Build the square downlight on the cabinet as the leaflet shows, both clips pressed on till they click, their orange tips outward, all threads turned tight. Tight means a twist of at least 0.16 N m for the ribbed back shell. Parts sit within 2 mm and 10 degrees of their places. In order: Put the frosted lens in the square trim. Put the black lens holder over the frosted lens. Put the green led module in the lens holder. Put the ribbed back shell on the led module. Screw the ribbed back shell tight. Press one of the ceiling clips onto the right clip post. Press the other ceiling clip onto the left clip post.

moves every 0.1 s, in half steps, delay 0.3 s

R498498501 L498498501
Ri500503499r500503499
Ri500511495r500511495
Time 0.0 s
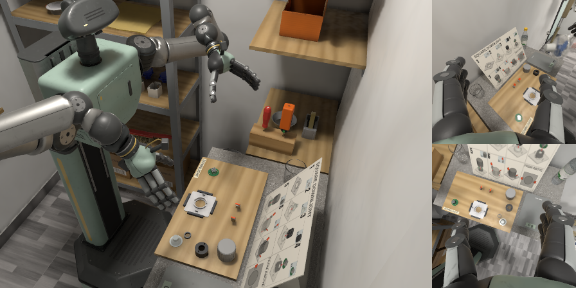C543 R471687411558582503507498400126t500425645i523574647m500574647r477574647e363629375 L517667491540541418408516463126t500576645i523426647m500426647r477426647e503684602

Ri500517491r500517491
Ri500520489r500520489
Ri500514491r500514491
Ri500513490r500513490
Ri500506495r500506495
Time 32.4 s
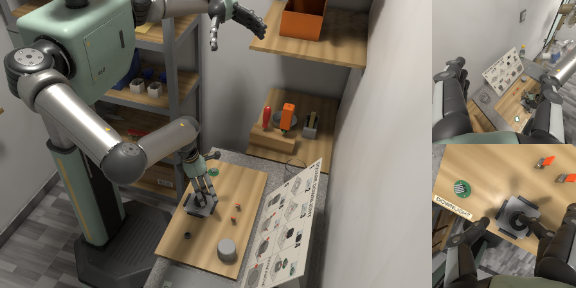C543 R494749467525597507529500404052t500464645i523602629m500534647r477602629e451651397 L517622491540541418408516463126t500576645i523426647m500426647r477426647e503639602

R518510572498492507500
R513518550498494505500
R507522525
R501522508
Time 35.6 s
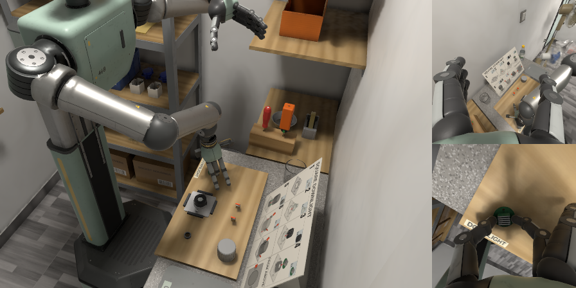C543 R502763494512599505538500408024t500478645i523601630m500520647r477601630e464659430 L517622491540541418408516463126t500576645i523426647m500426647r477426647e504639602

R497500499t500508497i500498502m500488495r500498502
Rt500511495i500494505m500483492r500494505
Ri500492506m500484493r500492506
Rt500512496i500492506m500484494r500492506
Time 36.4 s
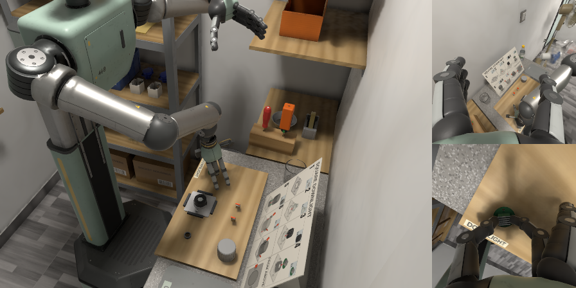C543 R502763494512599505538500408016t500482645i523594636m500517646r477594636e464659430 L517622491540541418408516463126t500576645i523426647m500426647r477426647e504639602

R497490497502502499500
R498476494502506499500
R495464485501524502500
R488462470500548506500i500498501r500498501
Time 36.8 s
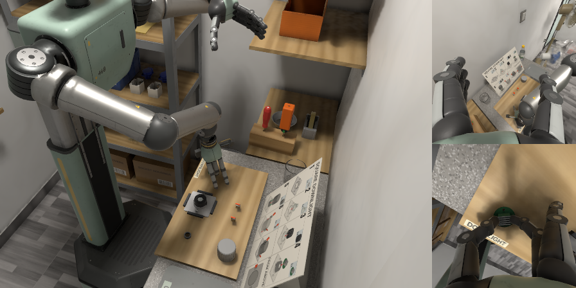C543 R502763494512599505538500408016t500483645i523584643m500517646r477584643e464659430 L517622491540541418408516463126t500576645i523426647m500426647r477426647e504639602

R486468460501566508500
R484478455501574508500
R483482451501580508500i500497502r500497502e495490472
R482484453500580506500e505466477
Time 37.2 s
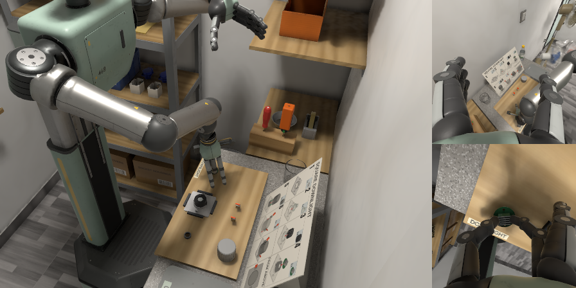C543 R501757491511599504520502402016t500483645i523588640m500517646r477588640e464657426 L517622491540541418408516463126t500576645i523426647m500426647r477426647e504639602

R485482450499582504500e510452480
R484484453498580505500e506458481
R483484451498582505500i500501499r500501499e505460484
R481484451497582503500e502464482
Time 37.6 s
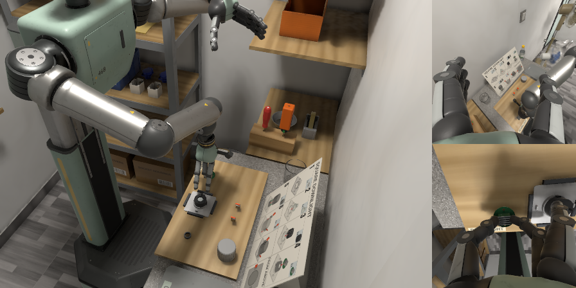C543 R498753481507600499462502408016t500483645i523585642m500517646r477585642e463655420 L517622491540541418408516464126t500576645i523426647m500426647r477426647e504639602

R483484451494582502500e501468483
R483484451494580502500i500498501r500498501e498472482
R484486453494580500500e499472485
R484488455493576498500e497478484
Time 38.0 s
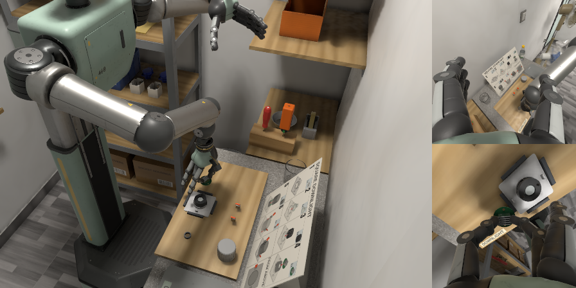C543 R495750470503600495415499447016t500483645i523585642m500517646r477585642e463646415 L517622491540541418408516463126t500576645i523426647m500426647r477426647e504639602

R487498462493564498500e499484492
R487510468494554500500
R490520478496536499500
R494522489
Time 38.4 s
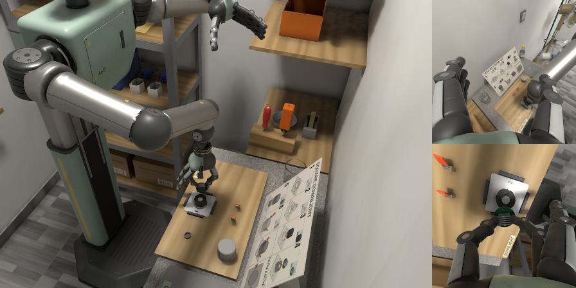C543 R492747460499599490400499502016t500483645i523583643m500517646r477583643e463640411 L517622491540541418408516463126t500576645i523426647m500426647r477426647e504639602

R497516497
R498506501
R498500501500500500500
hold
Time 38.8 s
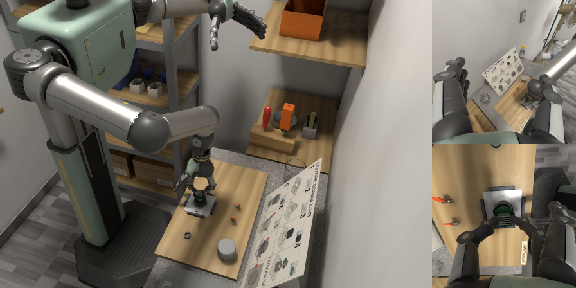C543 R491751455496599487404500530016t500483645i523583643m500517646r477583643e462642410 L517622491540541418408516463126t500576645i523426647m500426647r477426647e504639602

hold
hold
R499502496
R501506496
R501504497
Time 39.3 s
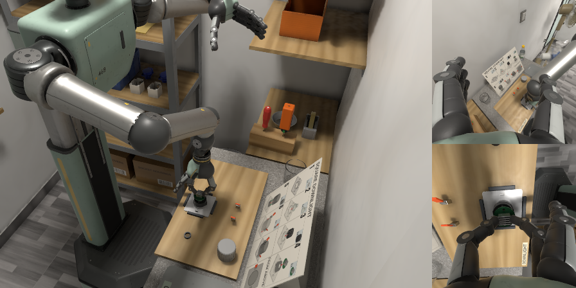C543 R491752455496599487404500530016t500483645i523583643m500517646r477583643e462642410 L517622491540541418408516463126t500576645i523426647m500426647r477426647e504639602

hold
hold
hold
hold
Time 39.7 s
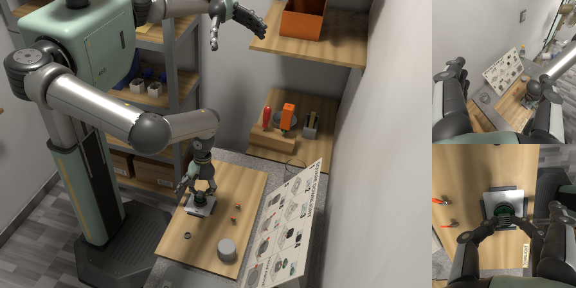C543 R491753455496599487404500529016t500483645i523583643m500517646r477583643e462643410 L517622491540541418408516463126t500576645i523426647m500426647r477426647e504639602

hold
R499502498
R499506498500502500500
R497510499
R496512499
R496510499
R498506501
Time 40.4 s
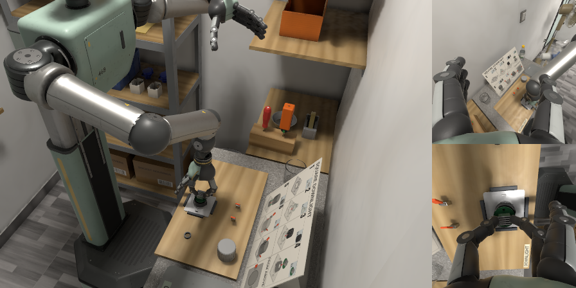C543 R491754455496599487405500530016t500483645i523583643m500517646r477583643e462643411 L517622491540541418408516463126t500576645i523426647m500426647r477426647e504639602

hold
hold
R497500499
hold
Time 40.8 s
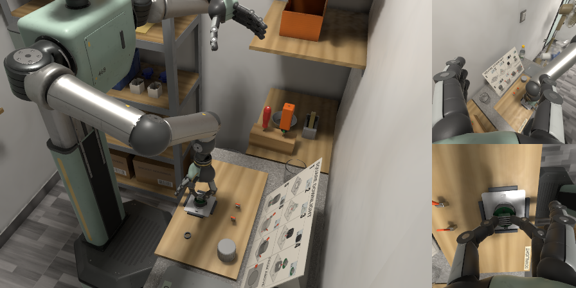C543 R491756455496599487405500530016t500483645i523583643m500517646r477583643e462645411 L517622491540541418408516463126t500576645i523426647m500426647r477426647e504639602

hold
Rt500505498m500491497
Rt500501500m500499500
Rt500499500m500501500
Rt500499500
Rt500499500m500501500
Rt500499500
Rt500495500i500501499m500505500r500501499
Rt500493499i500510494m500506499r500510494
Rt500495500i500513492m500506500r500513492
Ri500515489m500502500r500515489
Rt500499500i500509493m500499500r500509493
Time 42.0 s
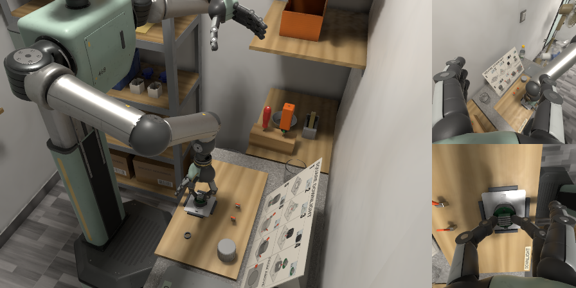C543 R491756455496599487405500530024t500479645i523583643m500521647r477583643e462645411 L517622491540541418408516463126t500576645i523426647m500426647r477426647e504639602

Ri500507494r500507494
Ri500508493r500508493
Ri500507494r500507494
Ri500504496r500504496
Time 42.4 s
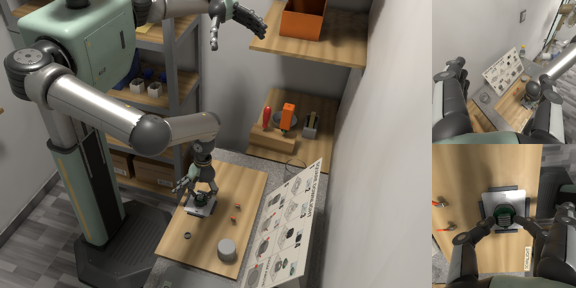C543 R491756455496599487405500530031t500475645i523596635m500524646r477596635e462645411 L517622491540541418408516463126t500576645i523426647m500426647r477426647e504639602

hold
hold
R497482499t500496500m500504500
R498464494t500493500m500507500
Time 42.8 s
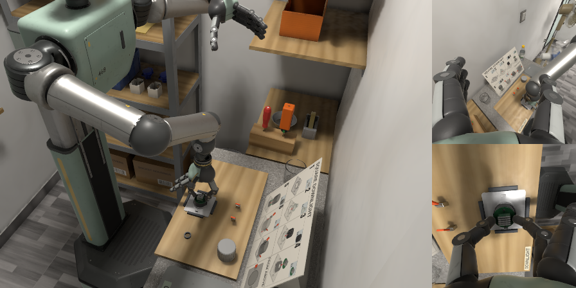C543 R491756455496599487405500530030t500475645i523602630m500523646r477602630e462645411 L517622491540541418408516463126t500576645i523426647m500426647r477426647e504639602

R508456474502500499500t500490500m500510500
R520456449504500499500t500488500m500511500
R530462426506500498500t500487500m500512500
R536472414508500497500t500487500m500512500
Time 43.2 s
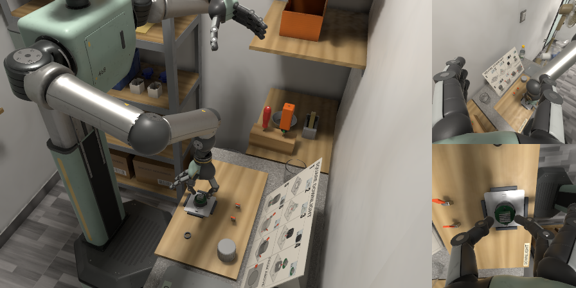C543 R492751454496599488405500530038t500471645i523603629m500527646r477603629e462643410 L517622491540541418408516463126t500576645i523426647m500426647r477426647e504639602

R539480409508500497500m500509500
R540482406506500498500
R540484406506500498500e477482470
R540484408507500496500e481480475
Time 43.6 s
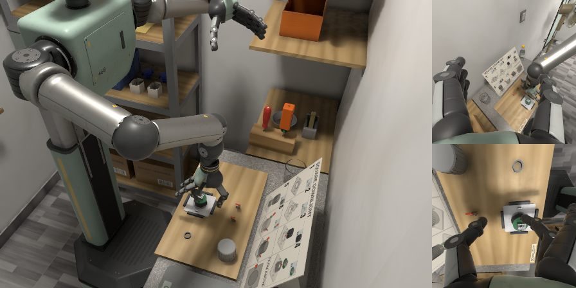C543 R499744438497600492405500530065t500458645i523603629m500541647r477603629e457636399 L517622491540541418408516464126t500576645i523426647m500426647r477426647e504639602

R537488411507500496500e487490481
R532494415506500498500
R527506431504500499500
R519516451503500497500
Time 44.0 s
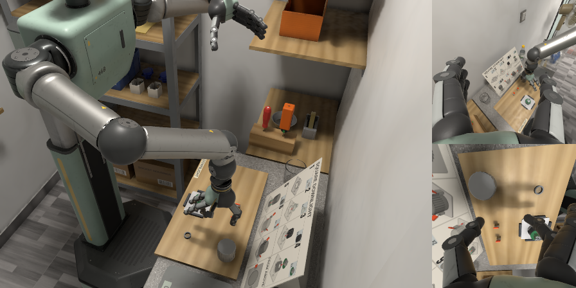C543 R507741421499600496405500530071t500455645i523603629m500544646r477603629e451632392 L517622491540541418408516463126t500576645i523426647m500426647r477426647e503639603

R509524476
R501522491
R498514501
hold
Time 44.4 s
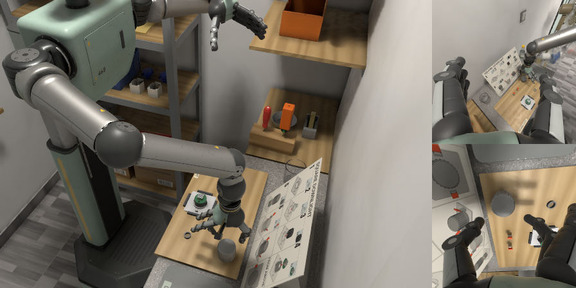C543 R514743405500600500405500530072t500454645i523603629m500544646r477603629e450633391 L517622491540541418408516463126t500576645i523426647m500426647r477426647e503639603

R498498501500500500500
hold
hold
hold
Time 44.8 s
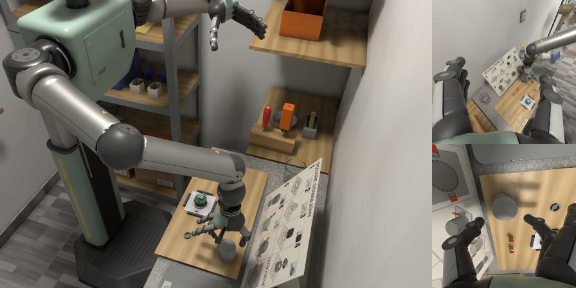C543 R514746405500600500405500530072t500454645i523603629m500544646r477603629e451635391 L517622491540541418408516463126t500576645i523426647m500426647r477426647e503639603

R496514499
R495530498
R495540498
R496540499
R496534499
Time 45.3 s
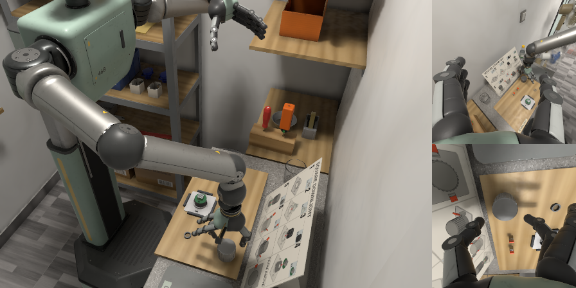C543 R514746405500600500405500530072t500454645i523603629m500544646r477603629e451636392 L517622491540541418408516463126t500576645i523426647m500426647r477426647e503639603

R497522499
R496512499
hold
hold
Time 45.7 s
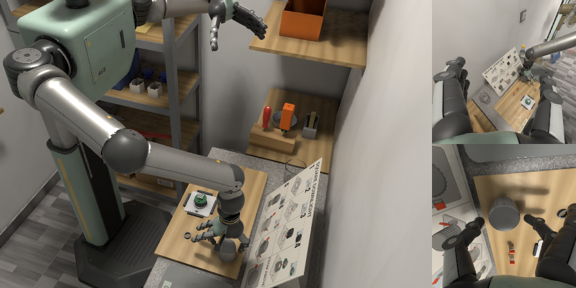C543 R514755404500600500405500530072t500454645i523603629m500544646r477603629e452642394 L517622491540541418408516463126t500576645i523426647m500426647r477426647e503639603

R498498501
hold
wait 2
Rt500503500m500496500
Rt500505500m500495500
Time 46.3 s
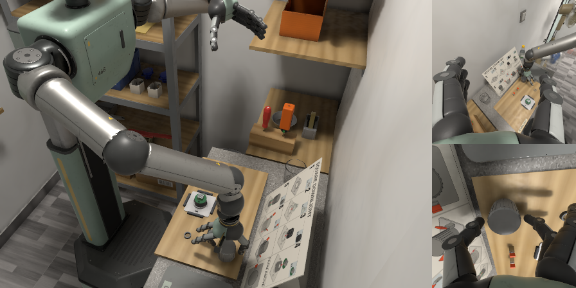C543 R514757404500600500405500530072t500454645i523603629m500544646r477603629e452643394 L517622491540541418408516463126t500576645i523426647m500426647r477426647e503639603

Rm500495500
Rt500505500m500495500
Rt500505500m500495500
Rm500495500
Rt500505500m500495500
Rt500505500m500495500
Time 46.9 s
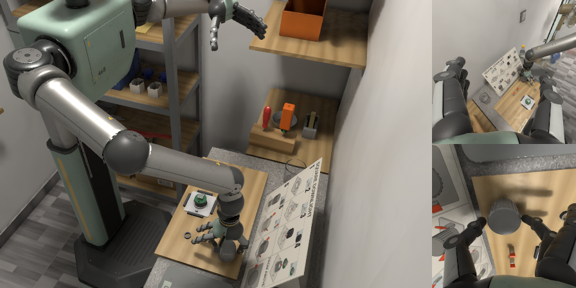C543 R514757404500600500405500530063t500458645i523603629m500539646r477603629e452643394 L517622491540541418408516463126t500576645i523426647m500426647r477426647e503639603

Rt500505500m500499500
Rt500502499i500499501m500496499r500499501
Rt500506499i500497503m500489498r500497503
Rt500510498i500494505m500482496r500494505
Rt500511498i500494505r500494505
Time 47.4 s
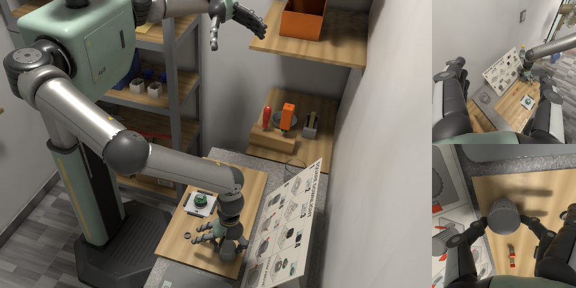C543 R514757404500600500405500530054t500463645i523603629m500535647r477603629e452643394 L517622491540541418408516463126t500576645i523426647m500426647r477426647e503639603

Rt500512498i500494505m500483497r500494505
Ri500494505r500494505
Ri500493505r500493505
Ri500493505m500483496r500493505
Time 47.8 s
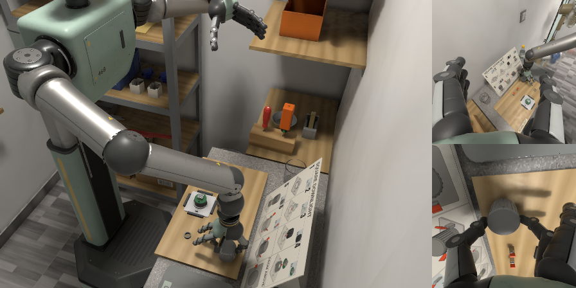C543 R514757404500600500405500530052t500464645i523597633m500533646r477597633e452643394 L517622491540541418408516463126t500576645i523426647m500426647r477426647e503639603

R496490501500498500500i500493504r500493504
R496476506500492500500i500493504r500493504
R491464516500474500500
R481462532500450500500i500494503r500494503
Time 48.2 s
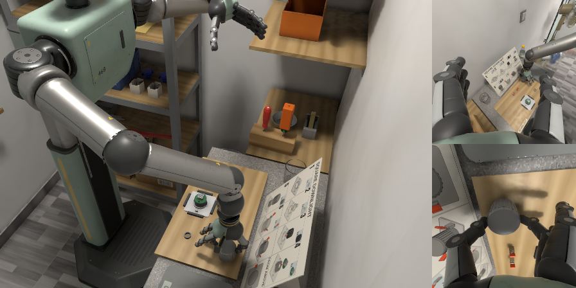C543 R514757405500600500405500530052t500464645i523590639m500533646r477590639e452643394 L517622491540541418408516463126t500576645i523426647m500426647r477426647e503639603

R475470544500434500500i500494503r500494503
R472478554500424500500
R471482557500418500500i500496502r500496502
R473484556500418500500e518468515
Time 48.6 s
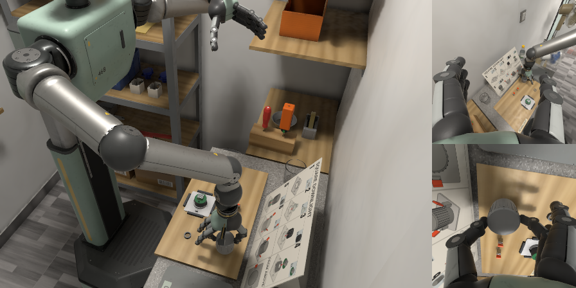C543 R512751408500600500401500510051t500464645i523584642m500533646r477584642e451637392 L517622491540541418408516464126t500576645i523426647m500426647r477426647e503639603

R474486555500418500500e519468519
R473486556503418501500e514476516
R472484554503418501500e510488509
R472484554500418500500
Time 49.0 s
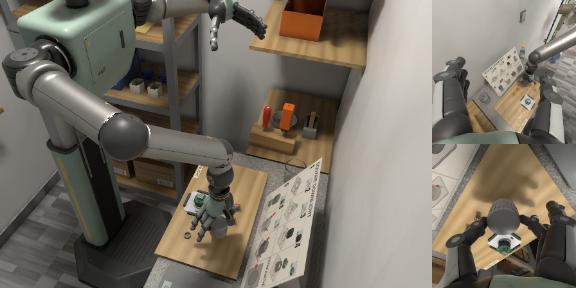C543 R506747421500600499416500446051t500464645i523579645m500533646r477579645e453630393 L517622491540541418408516463126t500576645i523426647m500426647r477426647e503639603

R473486556502418499500
R473486556502418499500e513484519
R471484552500418500500e509496514
R470486555500416500500e514492523
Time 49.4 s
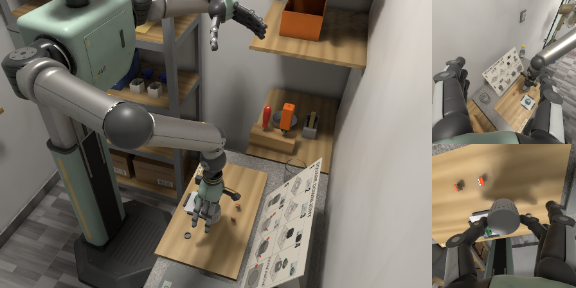C543 R500744434500600500464500407051t500464645i523578645m500533646r477578645e455625396 L517622491540541418408516464126t500576645i523426647m500426647r477426647e503639603

R474486553502420499500e519476531
R477490550502426499500e521476535
R476504542500434500500e517494532
R481520532500452500500e517508530
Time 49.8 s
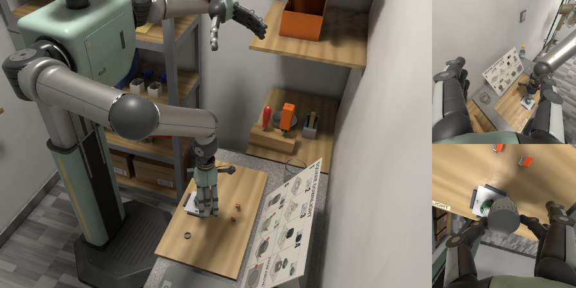C543 R495741445500600500525500403051t500464645i523578645m500533646r477578645e458622400 L517622491540541418408516463126t500576645i523426647m500426647r477426647e504639602

R487526519500470500500e511514520
R496524506502488499500e508518510
R497518499
hold
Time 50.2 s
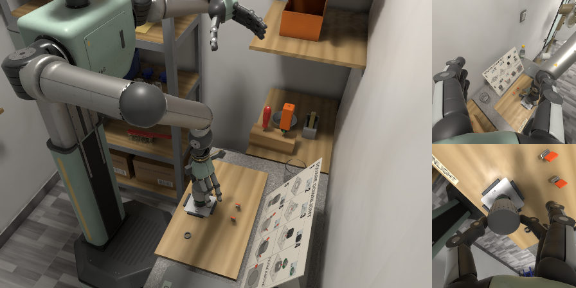C543 R491743454499600500564500423051t500464645i523578645m500533646r477578645e462620407 L517622491540541418408516463126t500576645i523426647m500426647r477426647e503639603

hold
hold
R497498499
hold
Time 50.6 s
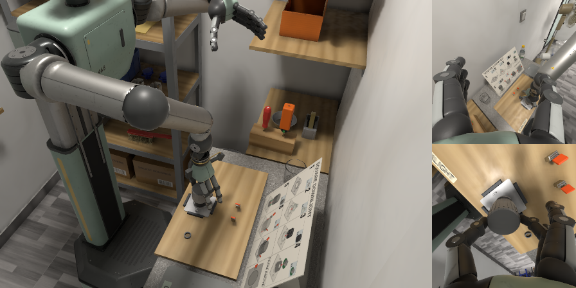C543 R491747454500600500566500425051t500464645i523578645m500533646r477578645e463622409 L517622491540541418408516464126t500576645i523426647m500426647r477426647e503638603

hold
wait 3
R497502499
R497508499
R497514497
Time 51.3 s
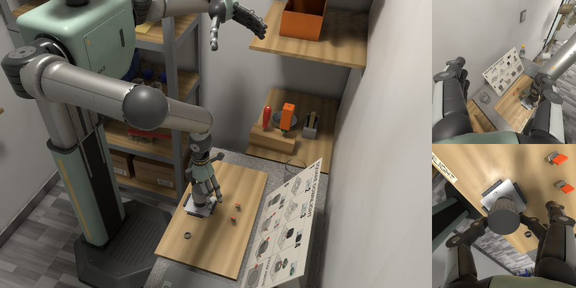C543 R491747454500600500566500425051t500464645i523578645m500533646r477578645e462622408 L517622491540541418408516463126t500576645i523426647m500426647r477426647e503638603

R496520499
R496522499
R497524499
R497520499
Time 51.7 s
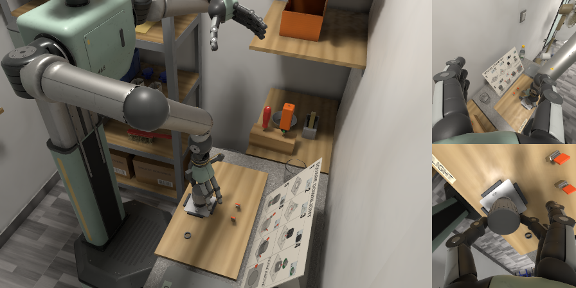C543 R491748454500600500566500425051t500464645i523578645m500533646r477578645e463623409 L517622491540541418408516463126t500576645i523426647m500426647r477426647e503638603

R498516501
R499508498
R497502499
hold
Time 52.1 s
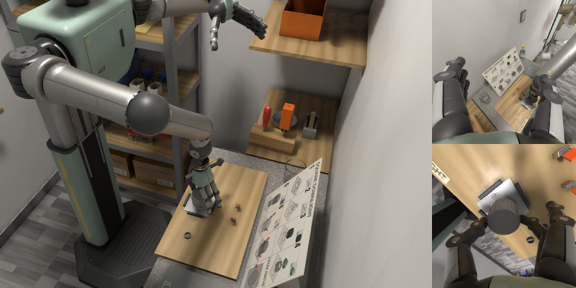C543 R491753454499600500566501425051t500464645i523578645m500533646r477578645e463627410 L517622491540541418408516463126t500576645i523426647m500426647r477426647e503638603

hold
hold
R497500499500526500500
R497500499500554500500
R496500499500578500500e482548472
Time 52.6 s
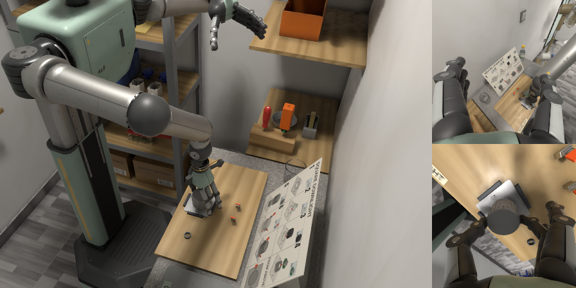C543 R491755454500600500566500425051t500464645i523578645m500533646r477578645e463628410 L517622491540541418408516463126t500576645i523426647m500426647r477426647e503638603

R496500499500596500500
R497500499500604500500
R497500499498606501500
R497500499498606501500
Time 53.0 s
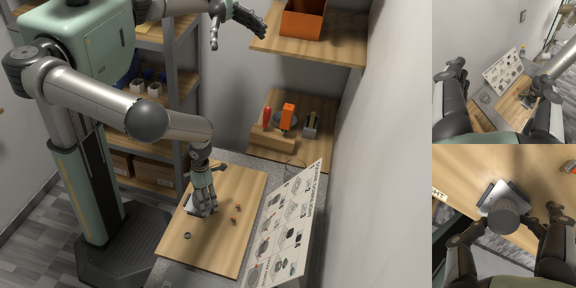C543 R491755454500600500544500410051t500464645i523578645m500533646r477578645e461633407 L517622491540541418408516463126t500576645i523426647m500426647r477426647e503638603

R498500501500606500500
R498500501500606500500
R498500501500606500500
R498500501500608500500e492520496
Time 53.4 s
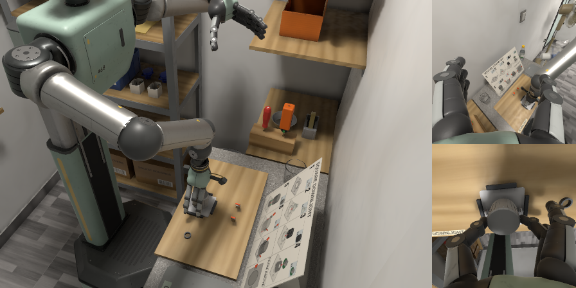C543 R491755455500600499460499409051t500464645i523578645m500533646r477578645e458641403 L517622491540541418408516463126t500576645i523426647m500426647r477426647e503638603

R500500500500606500500
R500500500500606500500
R500500500500606500500
R500500500500606500500
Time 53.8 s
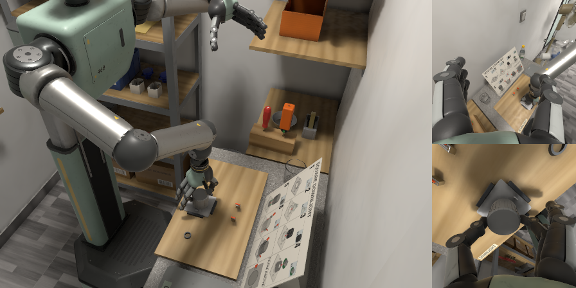C543 R491755455500600500406500465051t500464645i523578645m500533646r477578645e455648401 L517622491540541418408516464126t500576645i523426647m500426647r477426647e503638603

R500500500500606500500e492524503
R500500500500606500500e497514503
R500500500500606500500e503500503
R501500497500604500500e503498503
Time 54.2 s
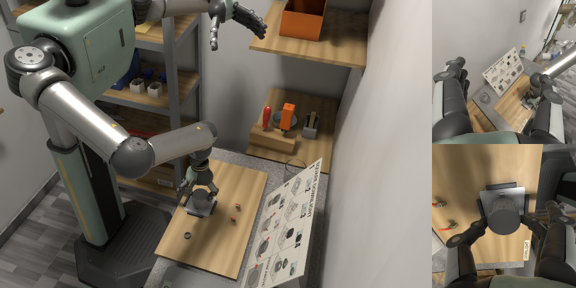C543 R491755455500600500406500533051t500464645i523578645m500534646r477578645e452654400 L517622491540541418408516463126t500576645i523426647m500426647r477426647e503639603

R501500497500606500500e504498505
R501500497500608500500e501502504
R501500497500608500500e501502502
R501500497500606500500e500500500
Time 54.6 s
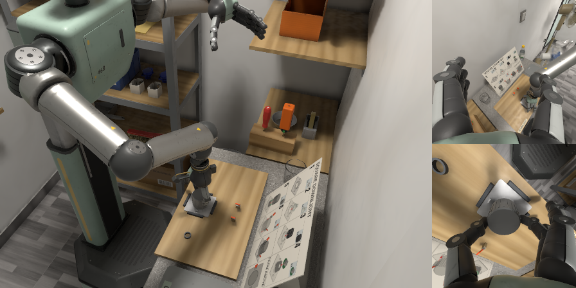C543 R491755455500600500466500594051t500464645i523578645m500534646r477578645e452655400 L517622491540541418408516463126t500576645i523426647m500426647r477426647e503639603

R501500497500604500500e501502502
R501500497500606500500e503498501
R501500496500608500500e500500500
R499500496500602500500e500498500
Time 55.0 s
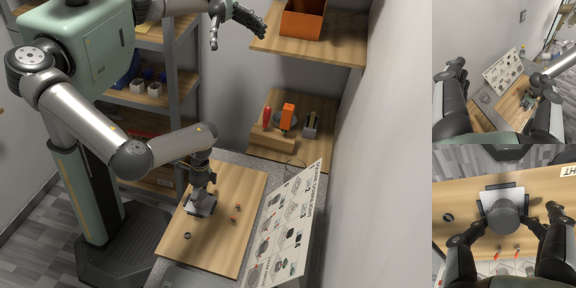C543 R491755455500600500543500590051t500464645i523578645m500533646r477578645e452655400 L517622491540541418408516463126t500576645i523426647m500426647r477426647e503639603

R499500496500598500500
R499500496499584498500e496512499
R499500496499562498500
R499500496500538500500
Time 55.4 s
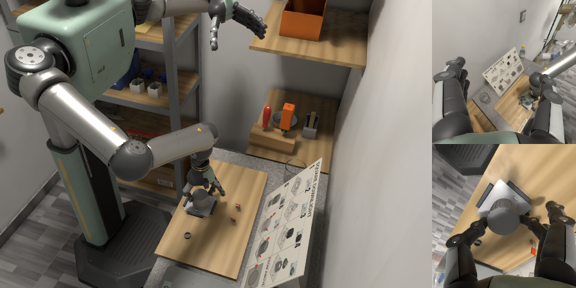C543 R491755455499600500594501533051t500464645i523578645m500533646r477578645e452655400 L517622491540541418408516463126t500576645i523426647m500426647r477426647e503638603

R499500498500520500500
R499500498500508500500
hold
hold
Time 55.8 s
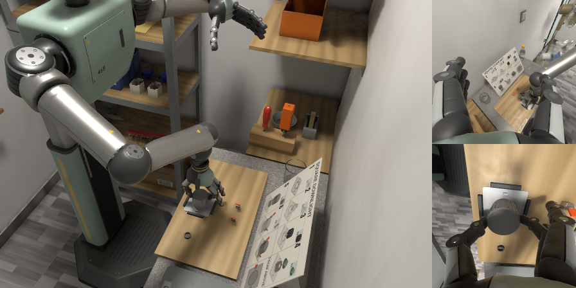C543 R491755454500600500599500485051t500464645i523578645m500533646r477578645e450657399 L517622491540541418408516463126t500576645i523426647m500426647r477426647e503639603

Rt500506499m500491499
Rt500501500m500499500
Rt500499500m500501500
hold
Rt500499500m500501500
Rm500501500
Rt500496500i500502499m500505500r500502499
Rt500494500i500513493m500506500r500513493
